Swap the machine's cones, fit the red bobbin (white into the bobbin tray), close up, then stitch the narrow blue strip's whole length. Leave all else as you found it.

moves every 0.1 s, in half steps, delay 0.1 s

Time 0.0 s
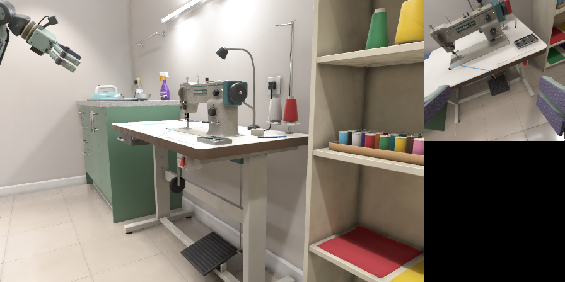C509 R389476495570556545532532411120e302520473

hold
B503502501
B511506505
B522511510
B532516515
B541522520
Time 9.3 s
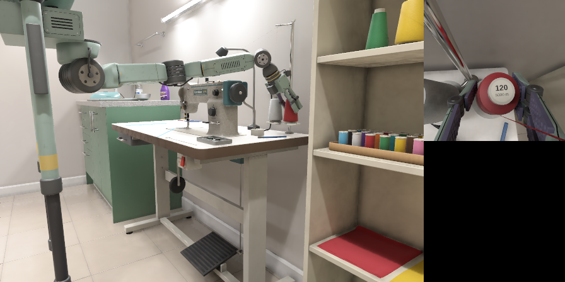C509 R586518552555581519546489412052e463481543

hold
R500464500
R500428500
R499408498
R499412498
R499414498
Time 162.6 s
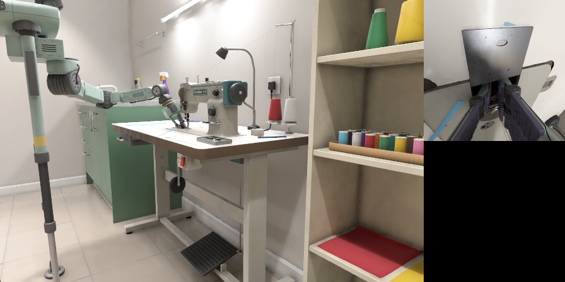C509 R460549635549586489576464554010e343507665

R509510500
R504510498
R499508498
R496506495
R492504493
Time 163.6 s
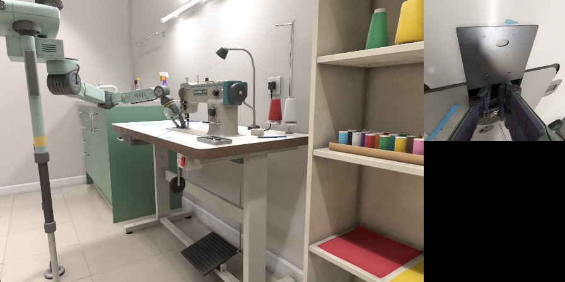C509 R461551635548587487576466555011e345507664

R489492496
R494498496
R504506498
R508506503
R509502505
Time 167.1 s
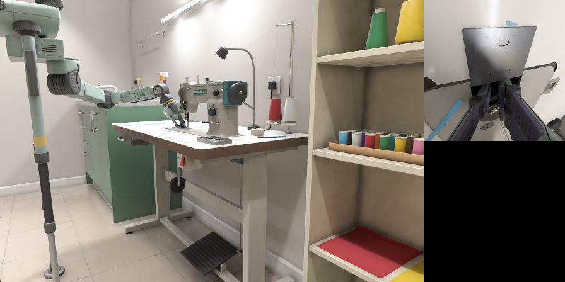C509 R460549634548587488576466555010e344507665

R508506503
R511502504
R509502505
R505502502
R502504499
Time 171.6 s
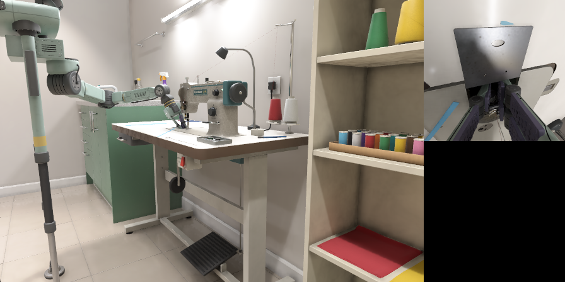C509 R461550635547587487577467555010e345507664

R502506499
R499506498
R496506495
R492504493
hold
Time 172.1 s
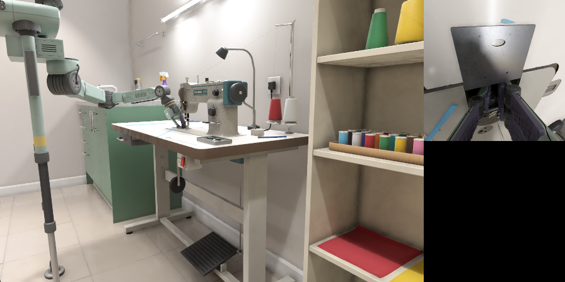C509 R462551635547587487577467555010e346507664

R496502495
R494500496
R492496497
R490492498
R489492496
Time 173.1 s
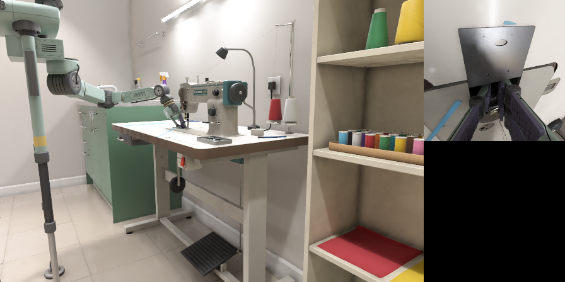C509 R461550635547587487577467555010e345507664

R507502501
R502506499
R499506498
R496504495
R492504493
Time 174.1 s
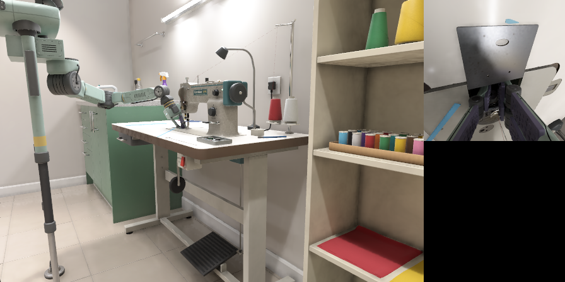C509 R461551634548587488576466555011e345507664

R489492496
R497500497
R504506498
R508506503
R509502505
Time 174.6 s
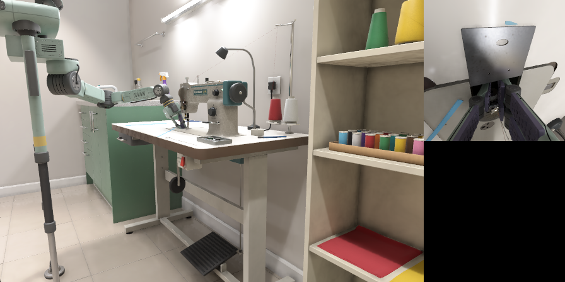C509 R460550635547587487577466555010e344507665

R503496503503500497500
R496490502505500491500
R493494499504500494500
R495500498
R497502497
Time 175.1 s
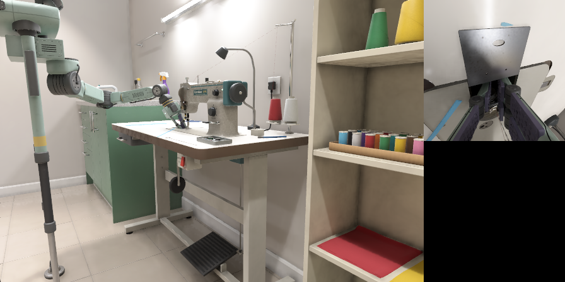C509 R460549635550586489575463554010e343507665

hold
hold
hold
R503500503497500503500
R509500505495500509500
R509504505
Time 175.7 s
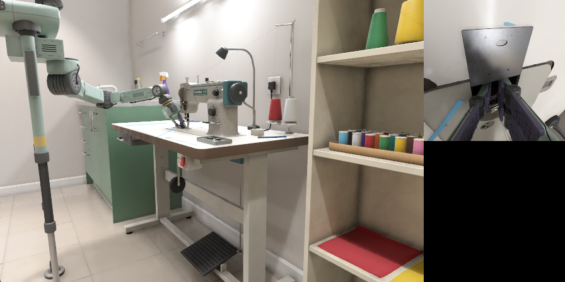C509 R460549635549586489576464554010e343507665

R507508501
R504508498
R501508497
R496506495
R493504494
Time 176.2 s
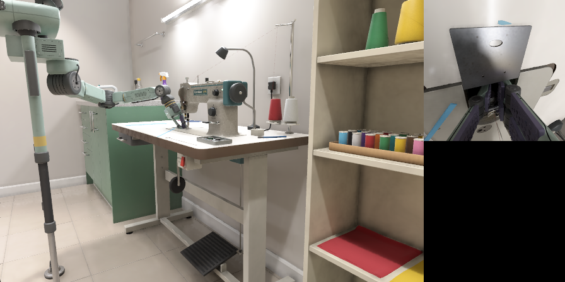C509 R462550635547587487577467555010e346507664

R493504494
R496504495498500501500
R496500495
R494496496
R492494497
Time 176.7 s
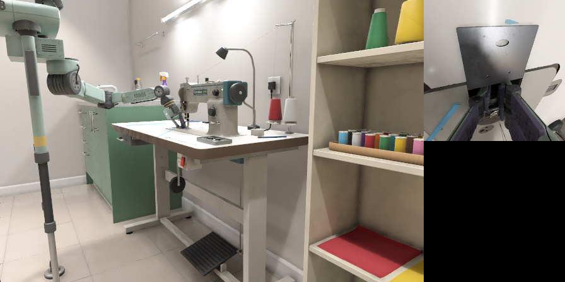C509 R461551635547587487576467555011e345507664

R492492497
R498492501
R506496504
R510500507
R506506504
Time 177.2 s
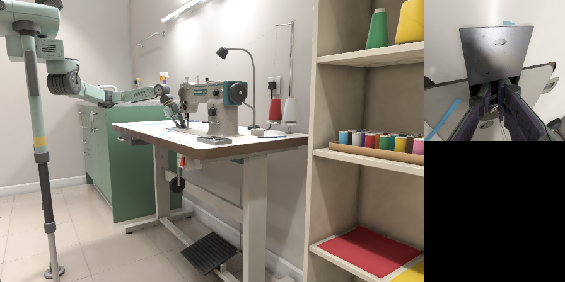C509 R461549635547587487577467555010e345506665

R503508501
R501508497
R496508495
R493506494
R496504495
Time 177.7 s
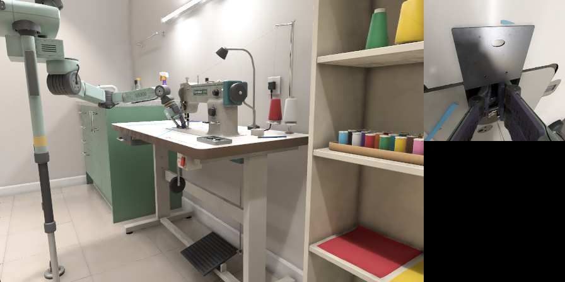C509 R461551635547587487577467555010e345507664

R496504495
R496500495
R494496496
R492492497
R490492498
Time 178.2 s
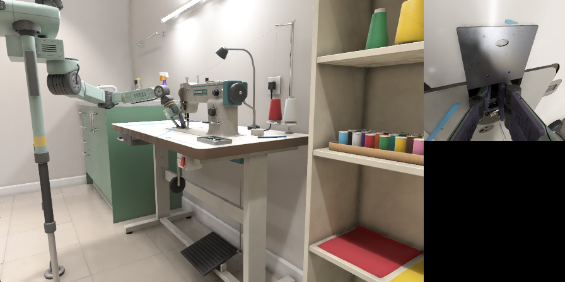C509 R461550635547587487576467555011e345507664

R498494501
R506496504
R510500507
R506506504
R504508500
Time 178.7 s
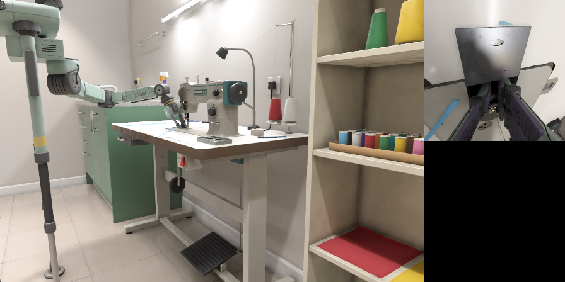C509 R461549635547587487577467555010e345506665

R501508497
R496506495
R493504494
R494504496
R496504495
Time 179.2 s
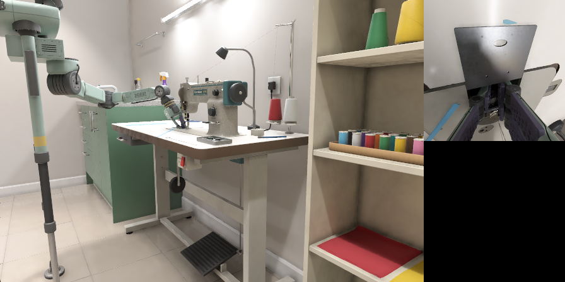C509 R461551635547587487577467555010e345507664

R496500495
R494496496
R492494497e497486503
R492492497e497486503
R498492501e501492502
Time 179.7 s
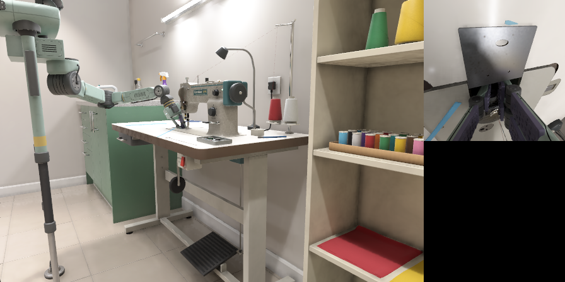C509 R461550635547587487576467555011e345506665

R504494505e506496499
R510500507503500501500
R506506504503500503500
R503508501
R499506498503498501500
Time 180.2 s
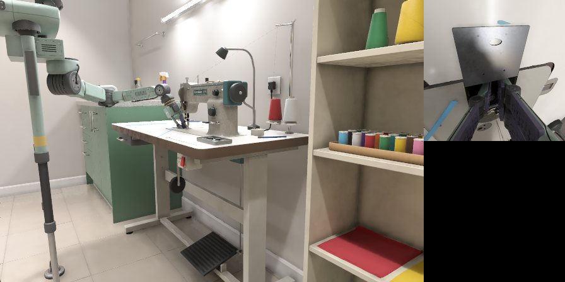C509 R461550635546588488577467555010e346505665

R496506495
R493506494500500500500
hold
R498504496497502499500
hold
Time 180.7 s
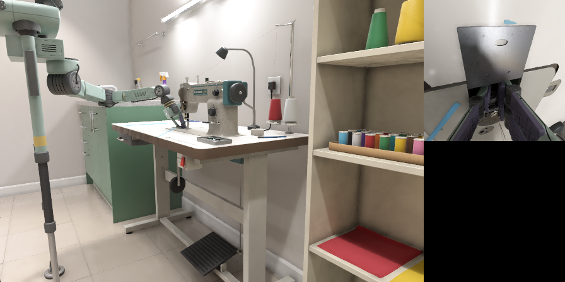C509 R461551635546588489576466555010e346505665

R498504496497502499500
R501502497
R502502499498502501500
R505500502
R506496504
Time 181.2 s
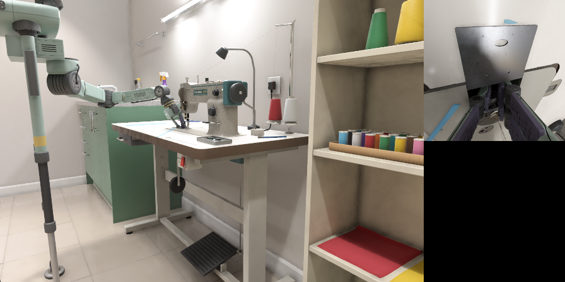C509 R461551635547587487577467555010e345506665

R500490504503500497500
R493486503505500491500
R491490500506500493500
R492498497
R495502498500500500500
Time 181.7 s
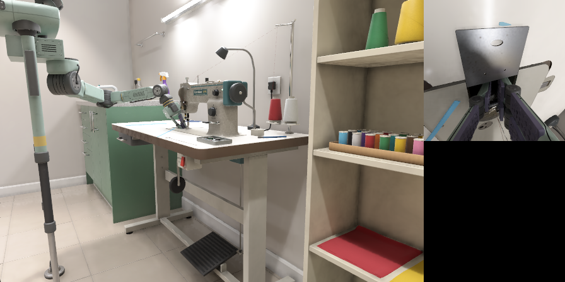C509 R461549635550586489576462554010e343506665

hold
hold
hold
R500490504
R499478507500500500513
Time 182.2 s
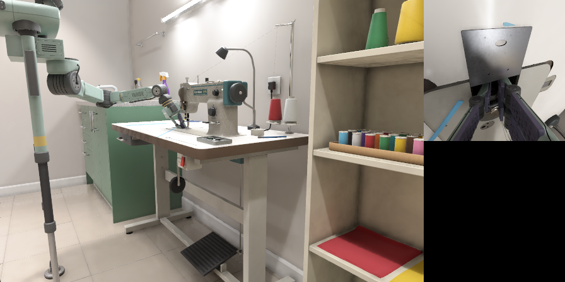C509 R460549635550586489576462554010e342506665

R491468509499500503500
R485466507495500509500
R491478504489500520500
R502490504483502530500
R507498501478502534500
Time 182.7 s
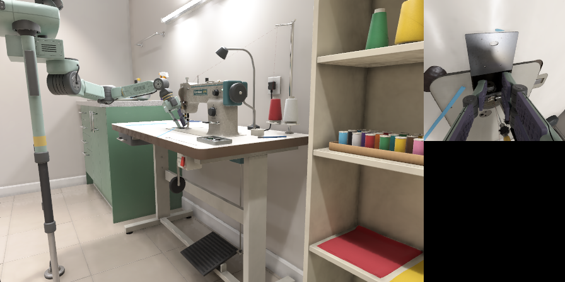C509 R458542637541590485579473555023e344501666

R508498503480502533500
R504498500489500520500
R502500499497500508500
hold
hold
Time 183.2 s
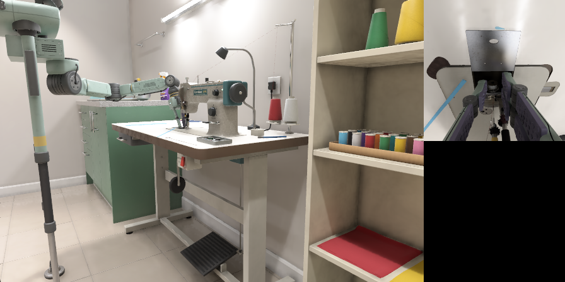C509 R459541637523594473582496556023e356496664

R501510497499500498500
R501522493498500496500
R502524490497498497500
R503522492497496497500
R504518494495496498500
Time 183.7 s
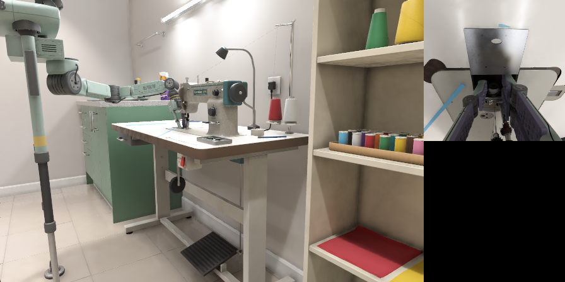C509 R460545635525593472582495557023e355499664

R505514496493494499500
R503512497493494499500
R501510497495494498500
R501506497
hold
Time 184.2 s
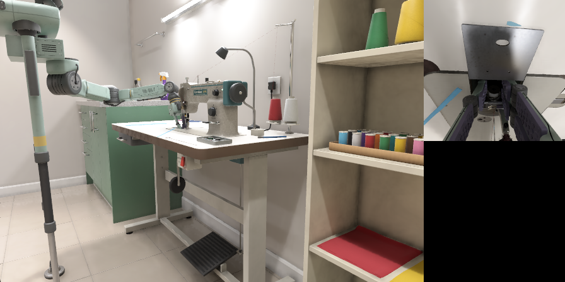C509 R460549634528591468579497561023e354503663

hold
hold
R500502500498500501500
R502504499
R501506497
R501506497500498500500
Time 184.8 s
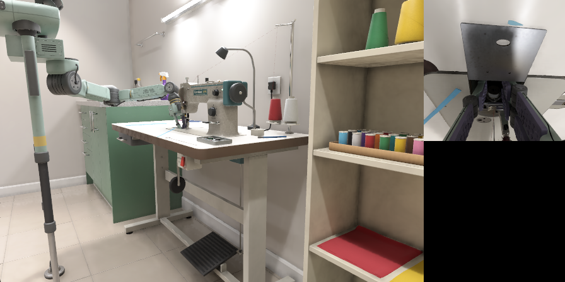C509 R461550634528591468579498561023e354503663

hold
hold
hold
hold
R500500500497500499492
hold
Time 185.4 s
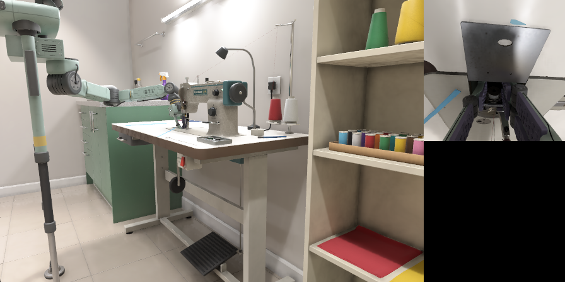C509 R461550634528591468578498562023e354504663

R500500500500500500500
hold
hold
hold
hold
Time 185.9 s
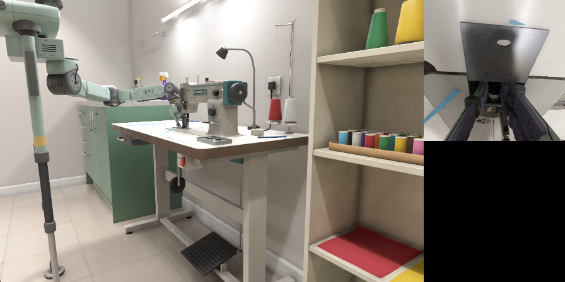C509 R461550634528590468578498562019e354504663

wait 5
R500502500502500499500
R500502500504500498500
R499500503504500498500
R499500503504500498500
hold
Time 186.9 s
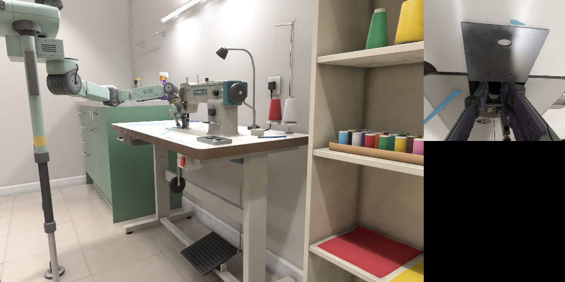C509 R461550634529591470578495562019e353504663

hold
hold
R500502500500500500510
R500502500500500500503
hold
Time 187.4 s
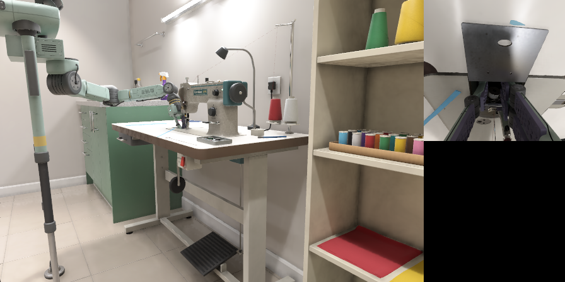C509 R461550634530591470578495562022e353504664

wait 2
R500502500499500498500
R502502499
R502504499499500498500
R502504499499500498500
hold
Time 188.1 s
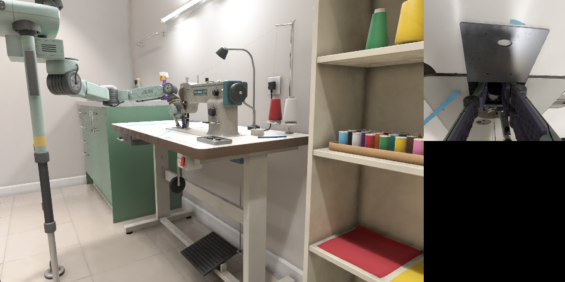C509 R461550634531590470578494562022e353504664

hold
hold
R500500500497500503500
R499498498494500507500
hold
R499500498
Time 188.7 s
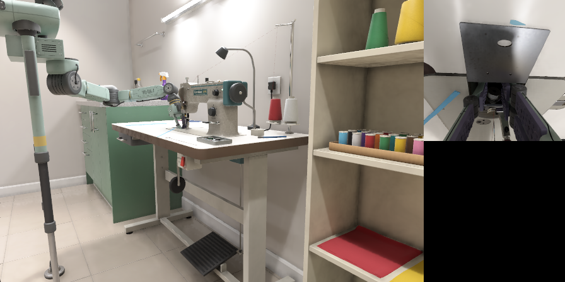C509 R461550634529590469578496562022e354504663

R497500499498500501500
hold
R497500499
hold
hold
